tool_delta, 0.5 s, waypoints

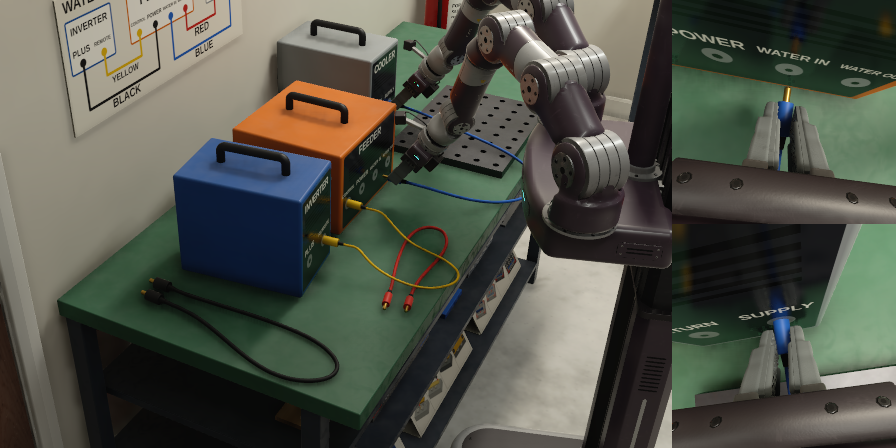R 181 1064 2184, -55 79 28, 46 1 89, 14. L 157 1062 1799, -51 82 26, 45 0 89, 14. Base. Camera 2019, 1 55 83, 100 -2 0

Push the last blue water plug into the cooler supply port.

R500499499500500500486 L517498512499499500486 B500500500
